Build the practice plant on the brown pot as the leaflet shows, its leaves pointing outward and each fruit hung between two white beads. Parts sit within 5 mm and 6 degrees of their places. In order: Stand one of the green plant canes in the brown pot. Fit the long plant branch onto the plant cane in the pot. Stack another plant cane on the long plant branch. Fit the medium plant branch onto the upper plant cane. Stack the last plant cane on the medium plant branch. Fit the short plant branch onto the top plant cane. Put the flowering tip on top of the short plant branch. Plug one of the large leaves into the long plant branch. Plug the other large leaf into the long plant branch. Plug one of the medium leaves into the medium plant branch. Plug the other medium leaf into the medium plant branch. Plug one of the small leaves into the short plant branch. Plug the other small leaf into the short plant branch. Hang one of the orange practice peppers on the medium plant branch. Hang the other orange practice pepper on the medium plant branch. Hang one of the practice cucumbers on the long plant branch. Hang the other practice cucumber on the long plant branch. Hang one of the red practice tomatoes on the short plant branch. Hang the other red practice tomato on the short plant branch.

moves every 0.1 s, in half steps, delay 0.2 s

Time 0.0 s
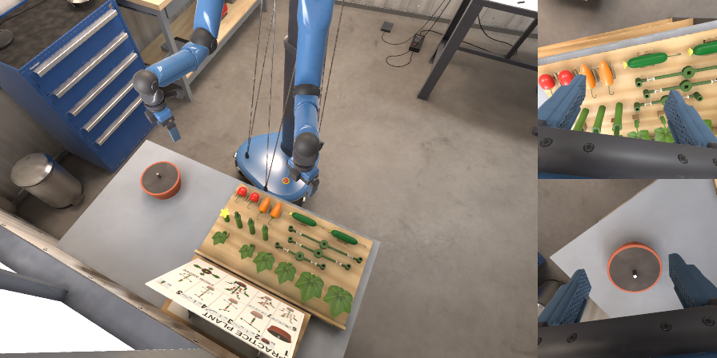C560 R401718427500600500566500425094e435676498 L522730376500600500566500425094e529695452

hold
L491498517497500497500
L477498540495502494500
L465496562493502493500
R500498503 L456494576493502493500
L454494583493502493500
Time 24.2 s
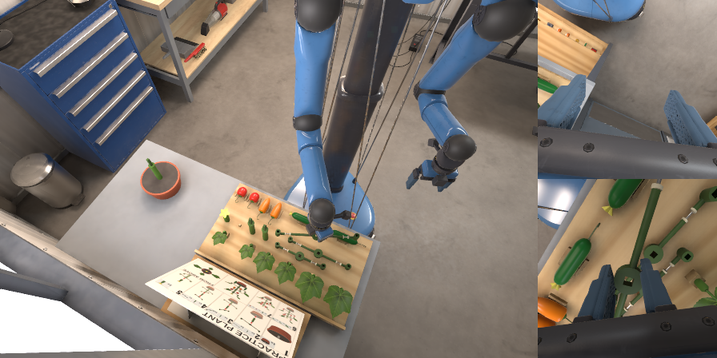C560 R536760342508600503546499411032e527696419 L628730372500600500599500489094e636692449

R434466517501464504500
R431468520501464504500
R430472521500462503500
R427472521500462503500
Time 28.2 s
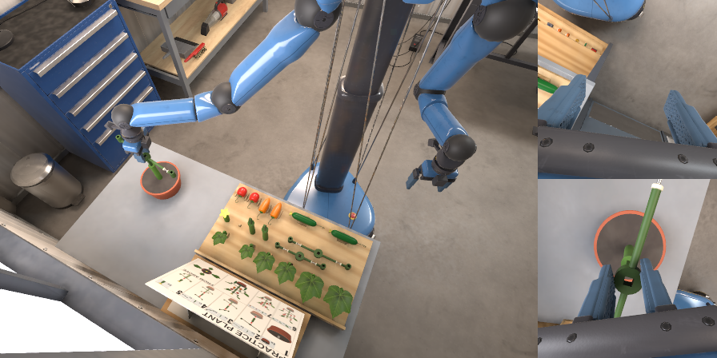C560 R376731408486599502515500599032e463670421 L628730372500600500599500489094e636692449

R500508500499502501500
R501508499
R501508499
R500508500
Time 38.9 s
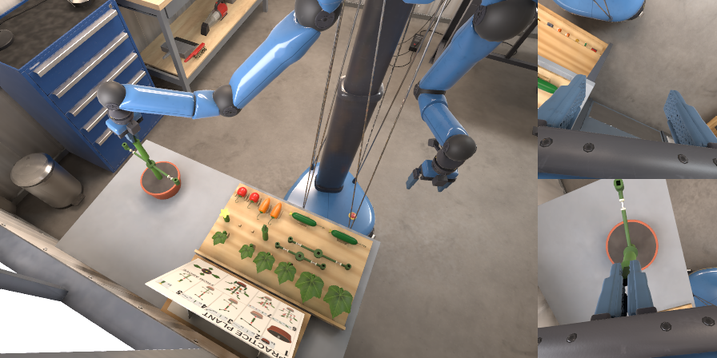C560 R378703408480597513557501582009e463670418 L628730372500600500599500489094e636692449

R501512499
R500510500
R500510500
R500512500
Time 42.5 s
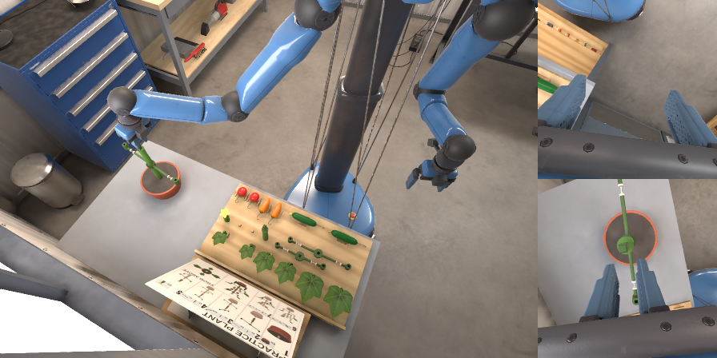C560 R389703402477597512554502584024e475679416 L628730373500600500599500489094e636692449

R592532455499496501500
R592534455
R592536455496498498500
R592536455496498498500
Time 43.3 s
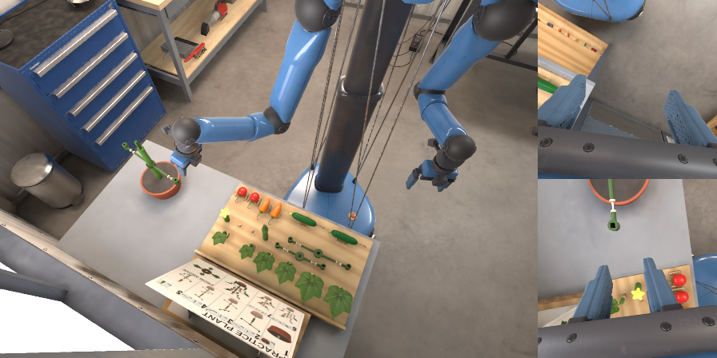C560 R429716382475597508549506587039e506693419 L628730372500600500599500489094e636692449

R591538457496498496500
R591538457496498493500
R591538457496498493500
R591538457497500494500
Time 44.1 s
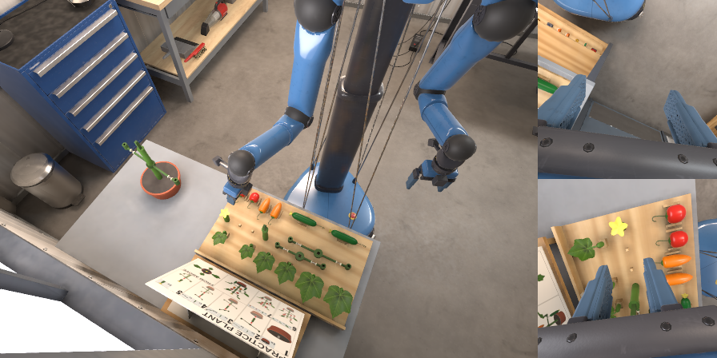C560 R470733362482598503547506588039e522696426 L628730372500600500599500489094e636692449

R591540457499500493500
R589542458500500492500
R585542459500500492500
R585544459499500493500
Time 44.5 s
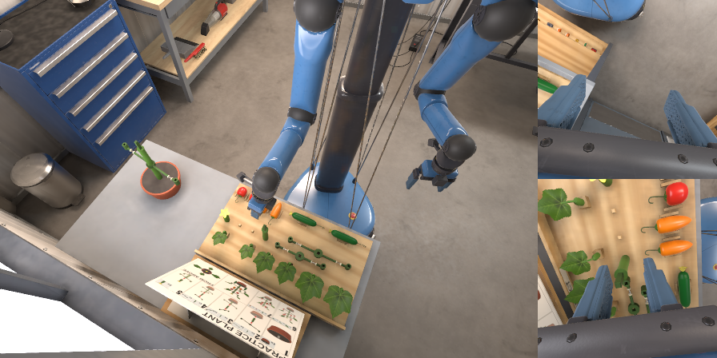C560 R490742353487599503547504588039e524696426 L628730372500600500599500489094e636692449

R586546458499500493500
R588548459499500493500
R586550461499500493500
R585552459497498491500
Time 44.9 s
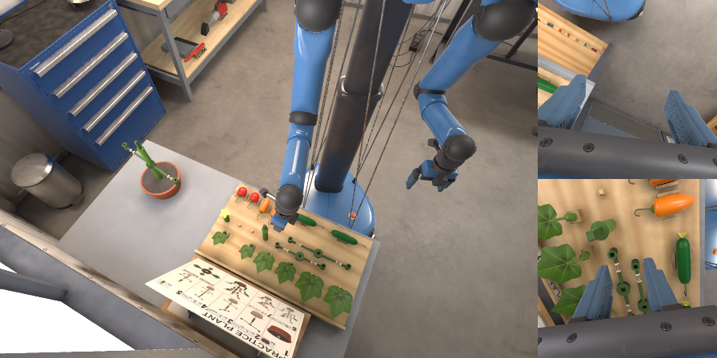C560 R509752345491600503548501588039e525696421 L628730372500600500599500489094e636692449

R582554459497498491500
R579556459497498491500
R575554460496498493500
R564546466496498496500
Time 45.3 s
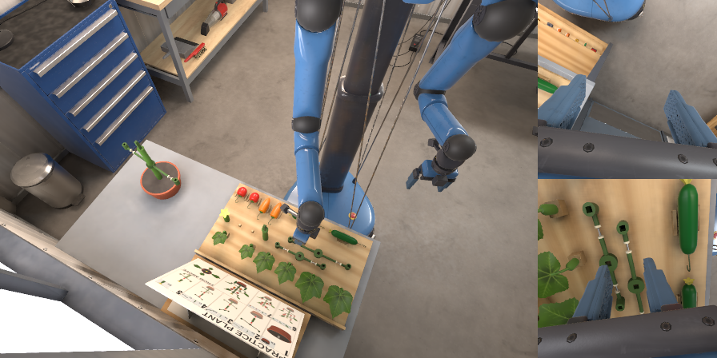C560 R527764336496600502547499588039e527694413 L628730372500600500599500489094e636692449

R549536473496498496500
R528518483
R509504495
R501498499499498499500
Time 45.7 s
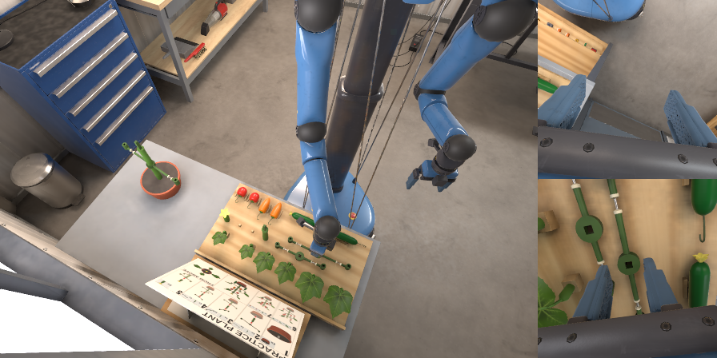C560 R540774330500600501545500589039e530692405 L628730372500600500599500489094e636692449

R499500501
hold
R500502500
R501514499
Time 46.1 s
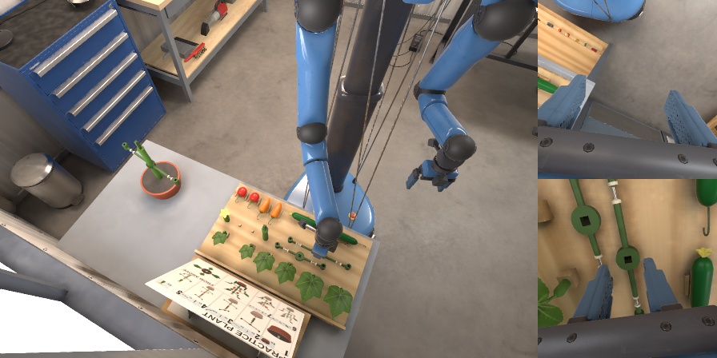C560 R540774329500600500545500589039e530692406 L628730373500600500599500489094e636692449

R501528499
R500534500
R500536500
R500530500
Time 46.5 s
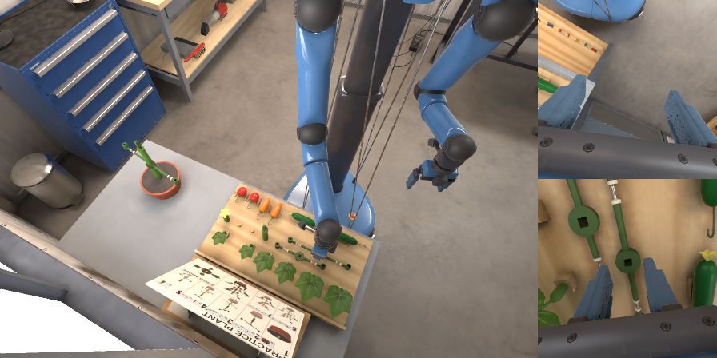C560 R540778329500600500545500589039e530692403 L628730372500600500599500489094e636692449

R500522500
R500514500
R500506500
hold
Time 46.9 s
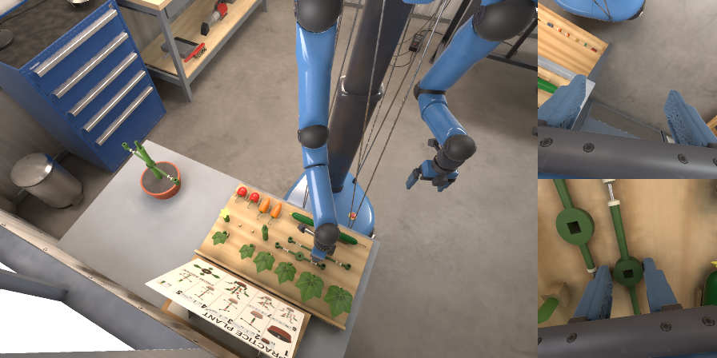C560 R540784329500600500545500589039e531691400 L628730372500600500599500489094e636692449

hold
R500500500500500500461
hold
hold
hold
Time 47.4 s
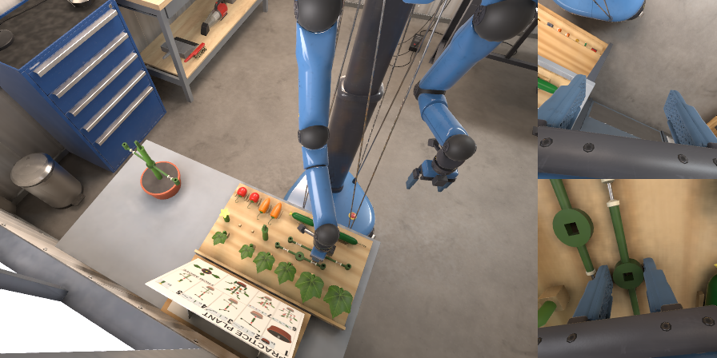C560 R540785329500600500545500589034e531690400 L628730372500600500599500489094e636692449

hold
hold
R500492500
R500482500
R501472501
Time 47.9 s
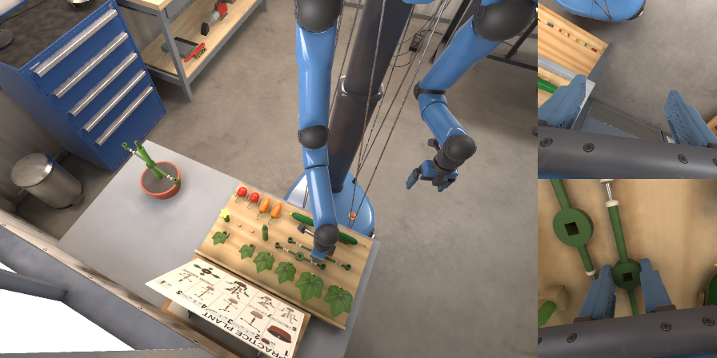C560 R540784329500600500545500589032e531691401 L628730372500600500599500489094e636692449

R496462504500502503500
R474442513498510510500
R448422524498520518500
R429422533498526518500
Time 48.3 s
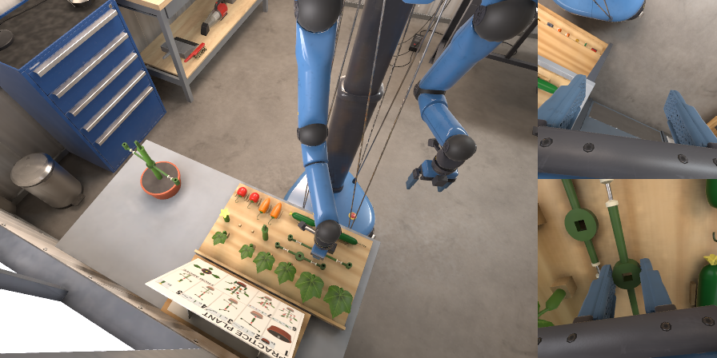C560 R538775330497600499547502588032e530693407 L628730372500600500599500489094e636692449

R419432537497528517500
R414438539495530515500
R409442541495530513500
R407446540495530513500
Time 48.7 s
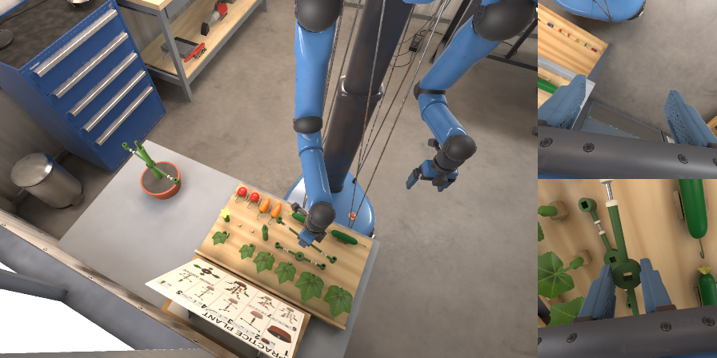C560 R522759338485599497564512576032e527696419 L628730373500600500599500489094e636692449

R407448540494532511500
R407450540491532511500
R405452539491532511500
R405454539493534510500
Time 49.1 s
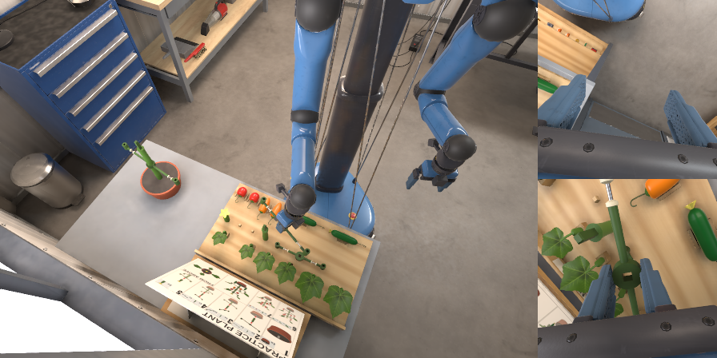C560 R501748347477597496578521559032e525696428 L628730372500600500599500489094e636692449

R404454540491534508500
R405456542490532507500
R404456540488532505500
R404458540490534504500
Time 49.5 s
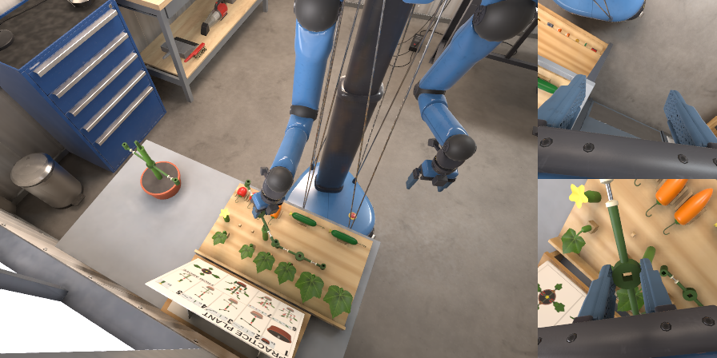C560 R481738355471596496589529536032e526697431 L628730372500600500599500489094e636692449

R404458540490534504500
R402458542490532504500
R402458542490532501500
R404460540490532498500
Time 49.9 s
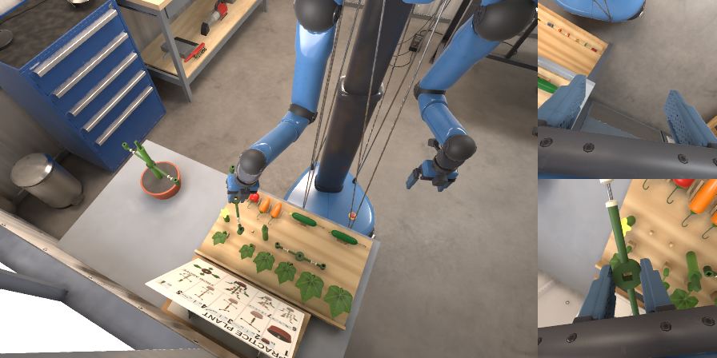C560 R460728364468595495594532511032e523697429 L628730372500600500599500489094e636692449

R405460542490530498500
R404460543492528500500
R404460543493528498500
R406462543493528496500
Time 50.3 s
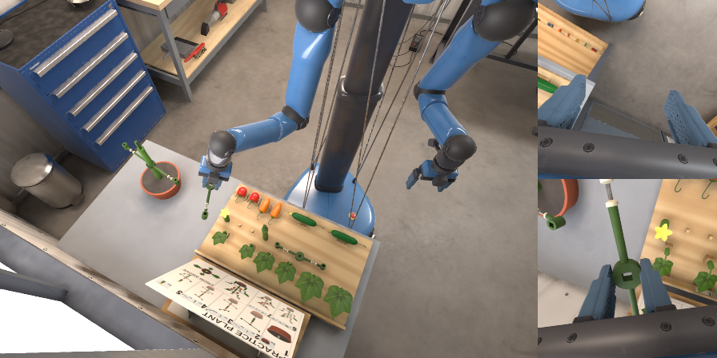C560 R439719374469595495594531487032e514695423 L628730372500600500599500489094e636692449

R408462545492526494500
R408464545492526494500
R408464545495524494500
R409466546496522493500
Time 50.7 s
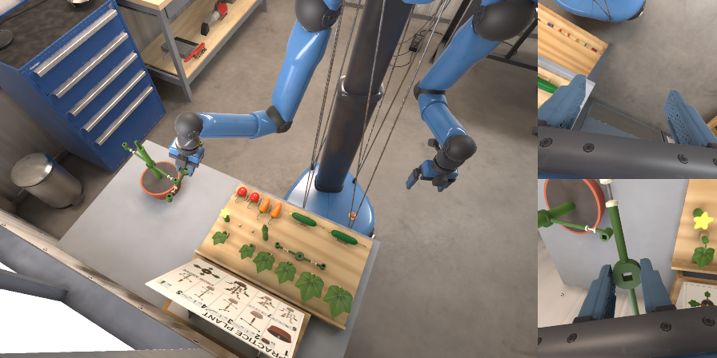C560 R419711383472596495591525466032e498691419 L628730372500600500599500489094e636692449

R409466549496520490500
R410470550496518487500
R410472550499518484500
R415478552501516483500
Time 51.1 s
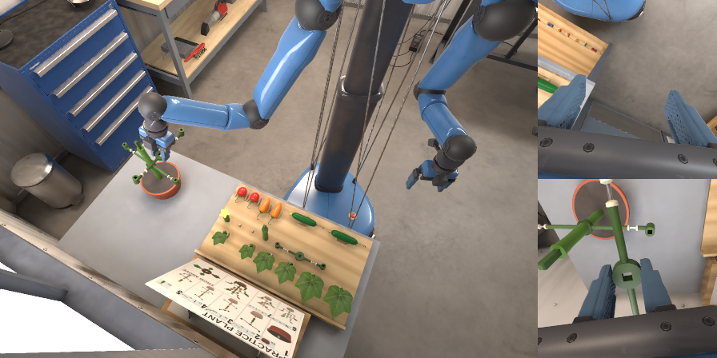C560 R398704394480598496586516451032e479682418 L628730372500600500599500489094e636692449

R420486552501512480500
R436498546502508479500
R455506534504506480500
R478510518
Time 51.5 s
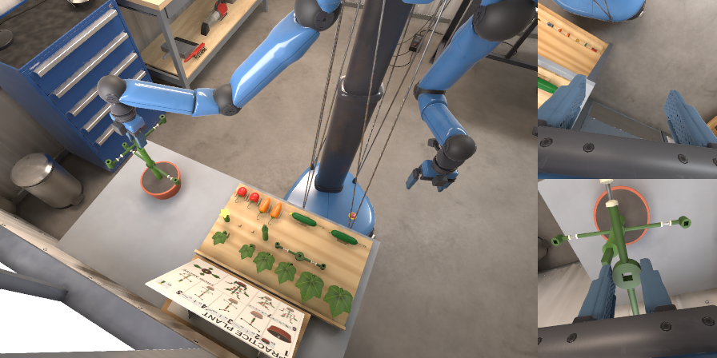C560 R381702405495600498582503443032e459666420 L628730372500600500599500489094e636692449

R496510504
R504508499
R503502497500500500500
hold
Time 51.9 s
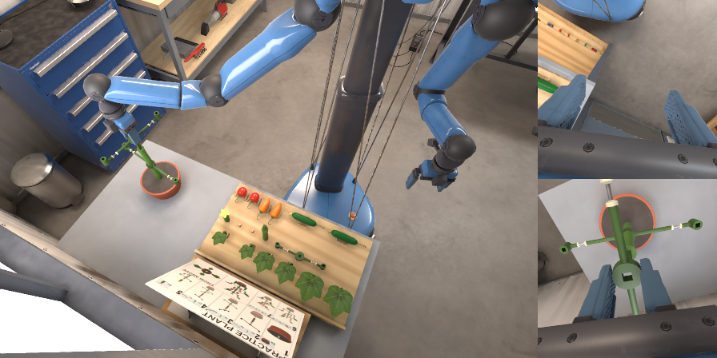C560 R378704408500600500582500442032e456662421 L628730373500600500599500489094e636692449

hold
R499504501
R501508501503498500500
R503510500
